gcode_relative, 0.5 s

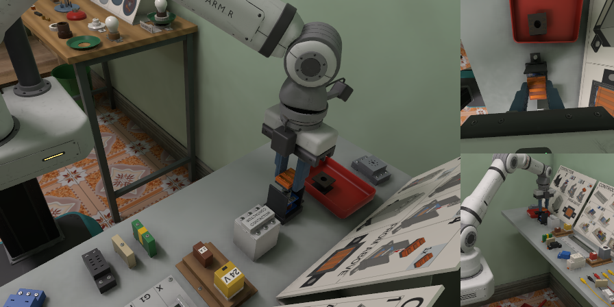R 602 401 87, 0 1 -100, 100 5 0, 29. Camera 880 29 502, -59 50 -63, 62 79 4

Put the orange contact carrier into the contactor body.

G91 G1 X-0.3 Y0.1 Z-12.7 A0.0 B0.0 C0.0 S20.6
